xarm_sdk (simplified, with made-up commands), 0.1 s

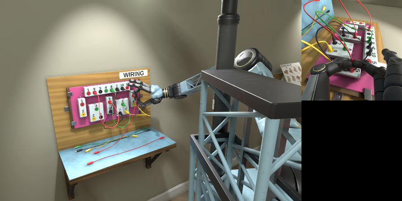R -343 813 1000, -98 11 -14, -15 -9 99, 0, tips 0 -10 155, 30 96 176, 0 7 157, -30 101 174. Base. Camera -343 -390 1342, 8 95 -29, 100 -9 -1
arm.set_servo_cartesian([-343.3, 812.9, 999.8, 97.9, 6.0, -95.7])
arm.set_gripper_position(0)
arm.move_thumb(0.0, -9.9, 155.3)
arm.move_index(30.3, 95.6, 175.9)
arm.move_middle(0.0, 7.1, 157.2)
arm.move_ring(-30.3, 100.5, 174.0)
base.move(0.0, 0.0, 0.0)

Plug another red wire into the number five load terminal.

arm.set_servo_cartesian([-350.8, 820.8, 999.4, 98.2, 5.5, -95.5])
arm.move_thumb(0.0, 3.0, 148.4)
arm.move_index(30.3, 94.7, 176.3)
arm.move_middle(0.0, -16.1, 143.4)
arm.move_ring(-30.3, 97.3, 175.2)
base.move(-0.2, 0.0, 0.0)
